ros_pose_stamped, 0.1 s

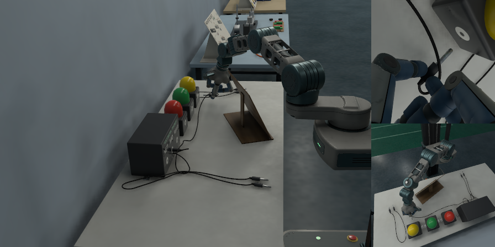R 556 -547 58, 28 -27 -92, -9 -96 25, 4, tips 0 -24 156, -24 0 99, 0 -1 147, -21 0 125. Base. Camera 486 1364 833, 10 -89 -44, -99 -8 -6
pose: {position: {x: 0.5555, y: -0.5471, z: 0.0578}, orientation: {x: 0.980, y: -0.023, z: 0.148, w: 0.133}}
gripper: {position: 0.0038}
thumb: {thumb_x: 0.0000, thumb_y: -0.0240, thumb_z: 0.1562}
index: {index_x: -0.0235, index_y: 0.0000, index_z: 0.0986}
middle: {middle_x: 0.0000, middle_y: -0.0012, middle_z: 0.1470}
ring: {ring_x: -0.0212, ring_y: 0.0000, ring_z: 0.1247}
base: {forward: 0.0000, left: 0.0000, turn_left: 0.000}

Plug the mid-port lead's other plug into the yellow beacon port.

pose: {position: {x: 0.5554, y: -0.5461, z: 0.0557}, orientation: {x: 0.980, y: -0.022, z: 0.147, w: 0.134}}
gripper: {position: 0.0000}
thumb: {thumb_x: 0.0000, thumb_y: -0.0090, thumb_z: 0.1491}
index: {index_x: -0.0237, index_y: 0.0000, index_z: 0.0988}
middle: {middle_x: 0.0000, middle_y: -0.0135, middle_z: 0.1375}
ring: {ring_x: -0.0203, ring_y: 0.0000, ring_z: 0.1250}
